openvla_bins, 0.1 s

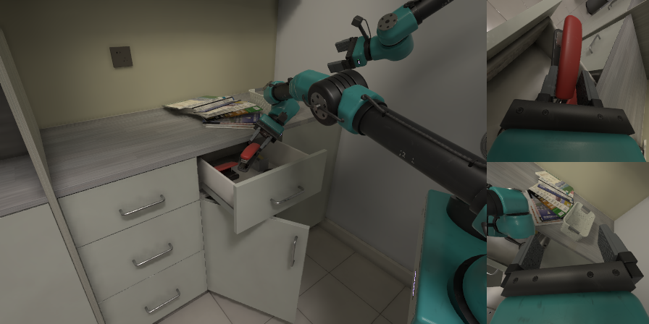R 326 -369 948, -74 -4 67, 38 -84 38, 94. L 48 -65 962, -60 75 -28, -79 -61 6, 34. Camera 1269, 1 -88 -47

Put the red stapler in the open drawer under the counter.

128 128 128 128 128 128 255 128 132 129 128 127 127 3
